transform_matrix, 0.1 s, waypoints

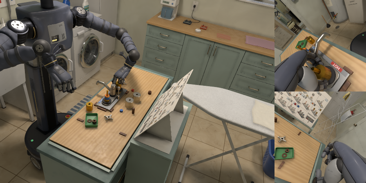R 508 -293 1124, 0 0 -100, 100 9 0, 21, tips 16 22 107, 17 71 108, 6 44 74, -10 40 66, -22 38 59. L 496 158 934, -1 1 -100, 19 98 1, 39, tips 15 -19 124, 24 -74 125, 6 -73 125, -10 -41 56, -22 -42 51. Base. Camera 1193 -858 1774, -39 72 -58, 83 55 12
right matrix: -0.087 0.996 0.000 0.508 0.996 0.087 0.004 -0.293 0.004 0.000 -1.000 1.124; gripper: 0.021; thumb: 0.016 0.022 0.107; index: 0.017 0.071 0.108; middle: 0.006 0.044 0.074; ring: -0.010 0.040 0.066; little: -0.022 0.038 0.059
left matrix: -0.982 0.186 -0.007 0.496 0.186 0.982 0.009 0.158 0.008 0.007 -1.000 0.934; gripper: 0.039; thumb: 0.015 -0.019 0.124; index: 0.024 -0.074 0.125; middle: 0.006 -0.073 0.125; ring: -0.010 -0.041 0.056; little: -0.022 -0.042 0.051
base: 0.000 0.000 0.000

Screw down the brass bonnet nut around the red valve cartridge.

right matrix: -0.086 0.996 0.000 0.507 0.996 0.086 0.003 -0.293 0.003 0.000 -1.000 1.124; ring: -0.010 0.040 0.067; little: -0.021 0.039 0.059
left matrix: -0.832 -0.555 -0.001 0.496 -0.555 0.832 0.007 0.158 -0.003 0.006 -1.000 0.935; gripper: 0.044; thumb: 0.015 -0.017 0.124; index: 0.024 -0.075 0.125; middle: 0.006 -0.076 0.125; ring: -0.010 -0.041 0.060; little: -0.022 -0.041 0.054
